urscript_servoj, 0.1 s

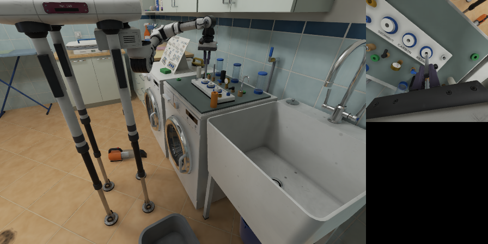R joints -60 107 71 113 -113 -100 73, 654 -4 1030, 0 0 -100, -75 66 0, 11. Torso joints 584. Base. Camera 78 -1023 1307, 31 78 -53, 93 -38 -1
servoj([-1.0415, 1.8624, 1.2462, 1.9752, -1.9720, -1.7413, 1.2773])
rq_move(230)
set_torso([0.584])
set_base([0.000, 0.000, 0.0000])

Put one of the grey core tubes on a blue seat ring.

servoj([-1.0445, 1.8723, 1.2518, 1.9835, -1.9793, -1.7287, 1.2734])
rq_move(255)
